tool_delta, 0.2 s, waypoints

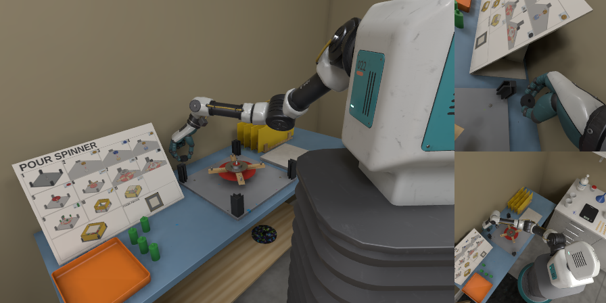R -205 478 960, -1 100 0, -98 -1 -20, 28, tips 15 26 124, 24 67 125, 6 70 125, -10 43 56, -22 41 51. Base. Camera 573, -2 44 90, 100 5 0

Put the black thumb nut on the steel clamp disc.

R508498471500501482485t502516495i499492498m500493498r500500500l500500500 B500500500
